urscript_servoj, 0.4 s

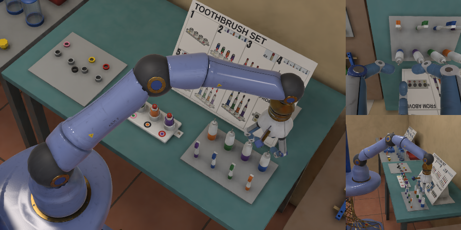R joints 24 48 -31 64 24 74 -114, 501 -375 980, 0 1 -100, 50 87 1, 38, tips 0 -27 132, 23 13 133, -23 13 133. Torso joints 529. Base. Camera -285 -560 2186, 48 31 -82, 58 -81 4
servoj([0.4240, 0.8389, -0.5496, 1.1231, 0.4233, 1.2934, -1.9890])
rq_move(187)
set_thumb([0.000, -0.027, 0.132])
set_index([0.023, 0.013, 0.133])
set_middle([-0.023, 0.013, 0.133])
set_torso([0.529])
set_base([0.000, 0.000, 0.0000])

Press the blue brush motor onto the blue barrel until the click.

servoj([0.4492, 0.8763, -0.5433, 1.0748, 0.4244, 1.2999, -1.9909])
set_middle([-0.024, 0.013, 0.133])
